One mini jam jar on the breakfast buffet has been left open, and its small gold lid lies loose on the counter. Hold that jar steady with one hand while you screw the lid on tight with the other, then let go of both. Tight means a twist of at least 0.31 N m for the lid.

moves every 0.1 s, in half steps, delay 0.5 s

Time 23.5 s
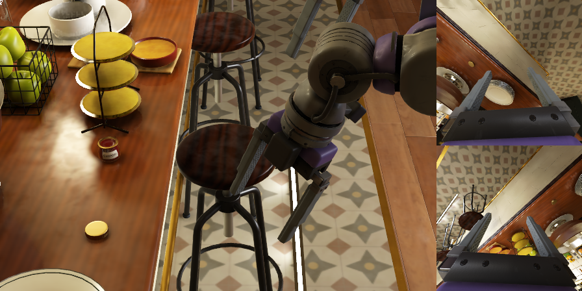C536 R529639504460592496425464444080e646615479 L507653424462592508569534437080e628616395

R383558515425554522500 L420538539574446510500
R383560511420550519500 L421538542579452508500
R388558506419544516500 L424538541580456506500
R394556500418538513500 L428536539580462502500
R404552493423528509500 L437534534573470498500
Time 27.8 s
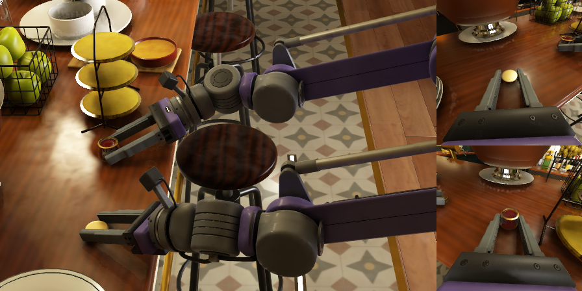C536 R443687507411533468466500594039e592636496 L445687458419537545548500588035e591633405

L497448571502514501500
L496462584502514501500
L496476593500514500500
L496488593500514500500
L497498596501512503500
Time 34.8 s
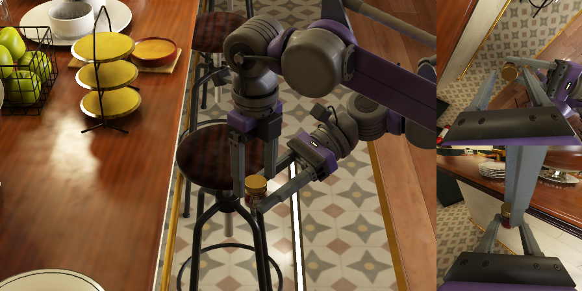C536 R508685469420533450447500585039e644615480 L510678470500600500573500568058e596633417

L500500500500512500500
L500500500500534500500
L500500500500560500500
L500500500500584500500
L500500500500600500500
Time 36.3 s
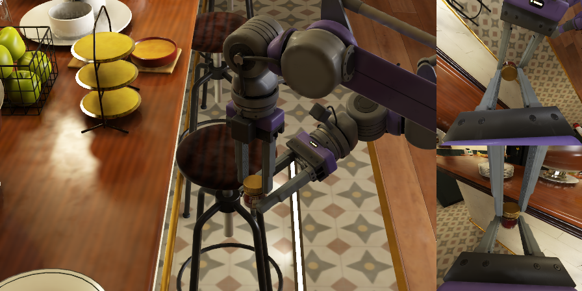C536 R507685469420532450447500585039e644615480 L510678470500600500574500433035e596633417

L497500501501606503500
L499500502501608503500
L500498500502608501500
L499498502500608500500
L497498501499608502500
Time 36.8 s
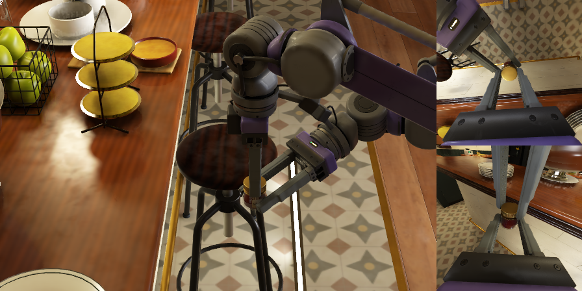C536 R507685469420532450448500585039e644615480 L510678470501600500485500401035e596633418

L499498502501608503500
L500498500502608501500
L500498500500606500500
L499498502500604500500
L499498502502598501500
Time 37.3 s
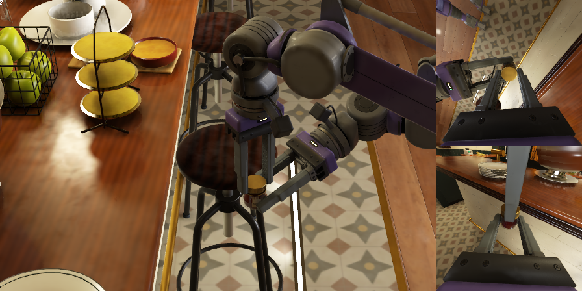C536 R507685469419532450448501585039e644615480 L510678470501600500410500457035e596633418

L499498502502590501500
L500498500501578503500
L500498500499568502500
L500498500500554500500
L500498500500536500500
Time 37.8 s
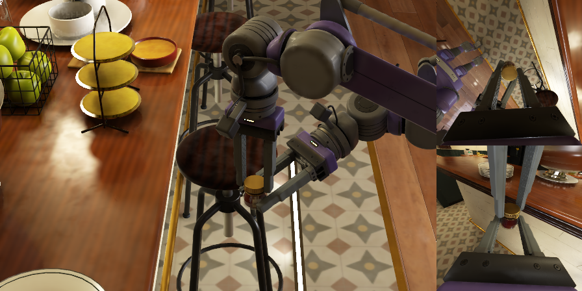C536 R508685469419532450448500585039e644615480 L510678470501600500413501550035e596633418

L500498500500522500500
hold
hold
hold
hold
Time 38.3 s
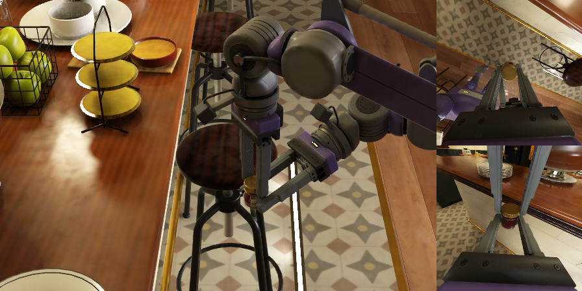C536 R508685469419532452449500586039e645615480 L509678470500600500455500589036e596633418

hold
L500496500
hold
hold
L500498500502504501521
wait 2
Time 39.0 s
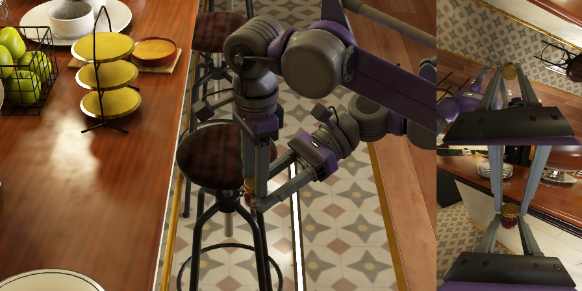C536 R508685469419532451449500586038e645615480 L510678470500600500459500591035e596633418

R500500500500496500500 L500498500
hold
hold
R500500500 L501498498
L503490499
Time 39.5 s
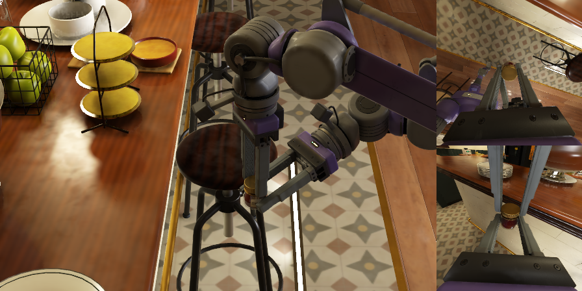C536 R508685469419532451448500586038e645615480 L510678470500600500460500591041e597632417

L506480497
L513472493
R499500502 L523468487
R490498506500502500500 L534468482
R475496514 L544470476
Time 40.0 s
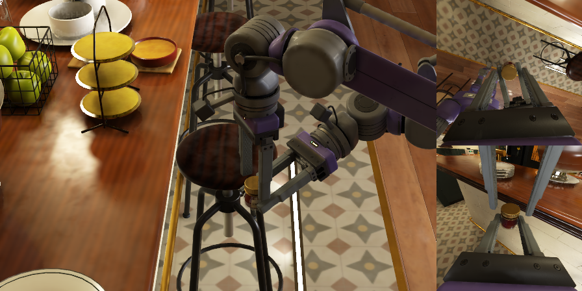C536 R508685469420532450447500585038e644615480 L510677470500600500461500592056e597632417

R455496526500504500500 L555474468
R436494536500506500500 L563478463
R422492545500508500500 L566482460
R415492550500508500500 L565484462
R414494552500510500500 L554488470
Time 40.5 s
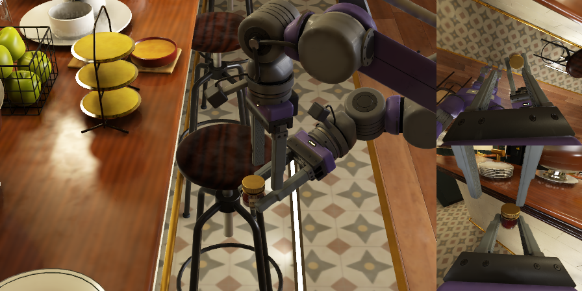C536 R506685470420532450447500585038e643615480 L516670467499600500461500592056e601629415

R412492551500510500500 L538494479
R412494551500508500500 L519498490
R411494553500508500500
R412496551500508500500
R416498548500508500500
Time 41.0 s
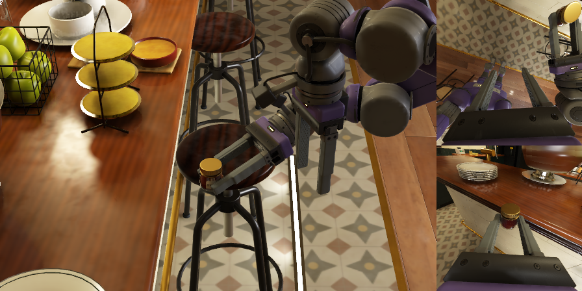C536 R487683481417533455452500588038e629617484 L532665457499600500461499592056e617620404

R421500547499508502500
R426502542499508502500
R434506540502508501500
R444512534502506501500
R456516527500506500500
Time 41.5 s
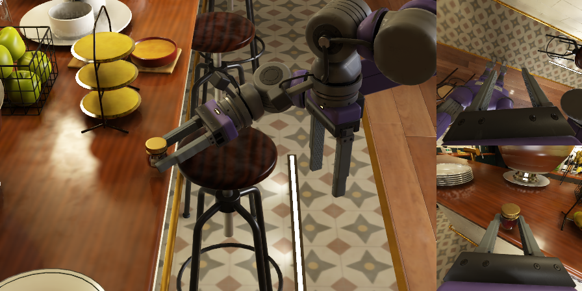C536 R464682494414533461459500591038e611623490 L535664455500600500461500592056e622618401

R467520519
R481518510
R493514505500502500500
R499508502
hold
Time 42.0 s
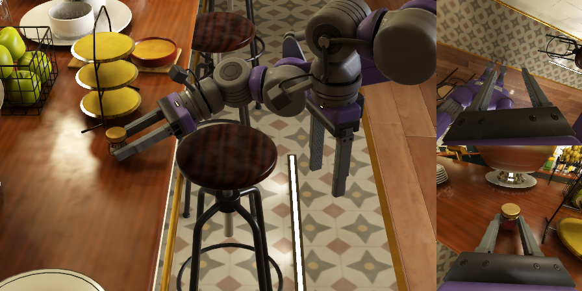C536 R446684505412533466464500593038e597632495 L535664455500600500461500592056e622618401

hold
hold
hold
hold
hold
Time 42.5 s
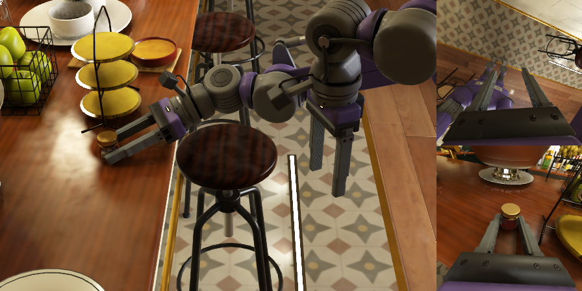C536 R443687507411533468466500594038e592636496 L536664455500600500461500592056e622618401

hold
R500500500500500500528
hold
hold
hold
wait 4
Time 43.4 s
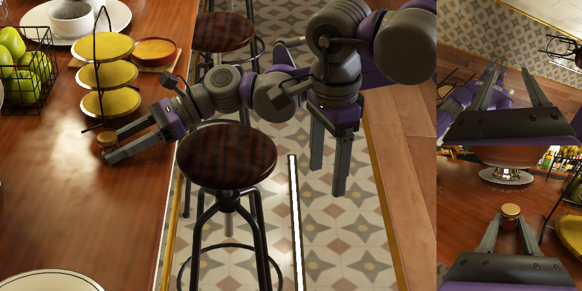C536 R443687507411533468466500594038e592636496 L536664455500600500461500592056e622618401

hold
hold
R508498502
R523492508
R542482515
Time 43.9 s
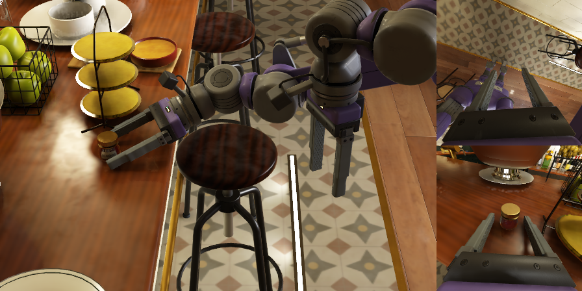C536 R443687507411533468466500594066e592636496 L536664455500600500461500592056e622618401

R557472521
R567464524
R568458525
R565456523
R562454524
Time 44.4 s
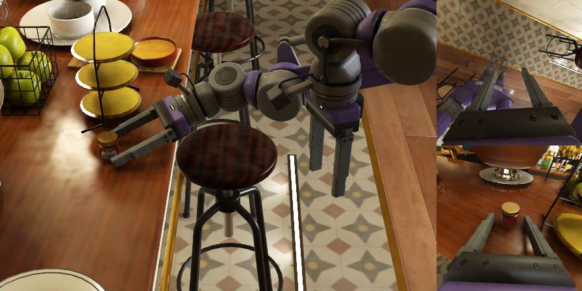C536 R446686508411533468466500594066e594634496 L535664455500600500461500592056e622618401

R555458520
R542468515
R524480510
R509492505
hold
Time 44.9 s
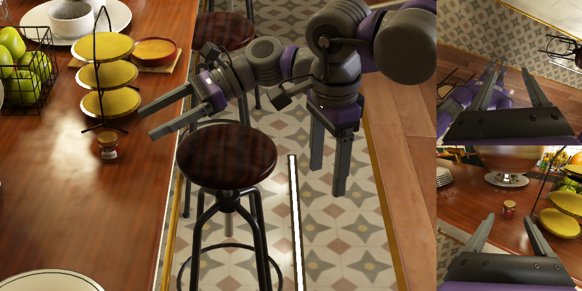C536 R463676514411533468466500594066e607625494 L536664455500600500461500592056e622618401

R500500500
hold
hold
hold
hold
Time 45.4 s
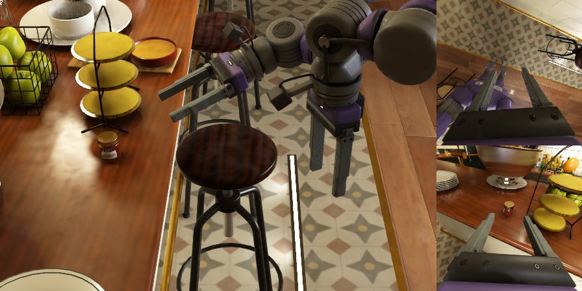C536 R471670517411533468466500594066e616621492 L536664455500600500461500592056e622618401

hold
hold
hold
hold
hold
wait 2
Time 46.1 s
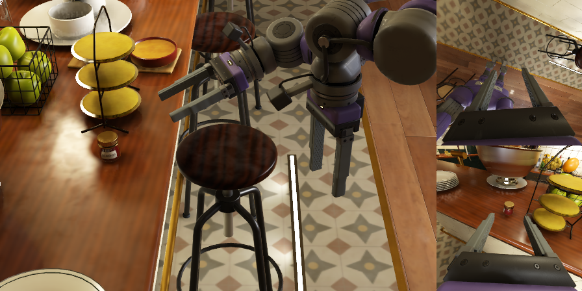C536 R471670517411533468466500594066e616621492 L535664455500600500461500592056e622618401

hold
hold
hold
hold
hold
hold
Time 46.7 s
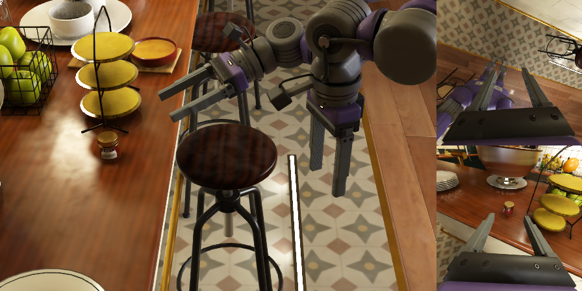C536 R471670517411533468466500594066e616621492 L536664455500600500461500592056e622618401

done
